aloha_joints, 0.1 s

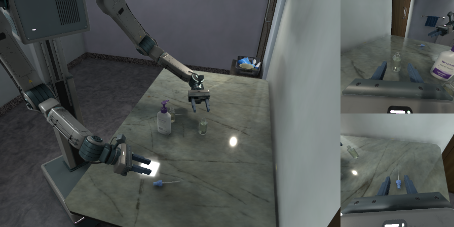R joints 23 -10 63 45 -54 109, 709 10 109, 50 70 -51, 81 -58 1, 38. L joints 2 35 62 -54 53 -106, 570 460 89, 76 -60 -25, -62 -79 1, 58. Torso joints 876. Camera 1232 -352 790, -61 55 -58, 67 74 0
[0.026, 0.609, 1.075, -0.948, 0.919, -1.846, 0.53, 0.402, -0.175, 1.091, 0.786, -0.938, 1.903, 0.35, 0.876]

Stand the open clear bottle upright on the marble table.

[0.026, 0.609, 1.075, -0.948, 0.919, -1.847, 0.53, 0.408, -0.175, 1.082, 0.788, -0.935, 1.900, 0.35, 0.876]
